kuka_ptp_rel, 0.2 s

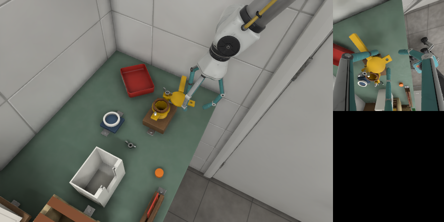R joints 45 112 -109 110 100 -19 -128, 125 -648 73, 16 10 -98, -39 92 2, 70, tips 0 -41 199, 36 20 199, -36 20 199. Torso joints 546. Base. Camera 220 -203 674, -1 -55 -83, -99 -9 8

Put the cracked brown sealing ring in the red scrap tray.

PTP_REL {A1 -0.58, A2 0.93, A3 1.14, A4 1.08, A5 -1.20, A6 -0.74, A7 1.31}
GRIP(70.2)
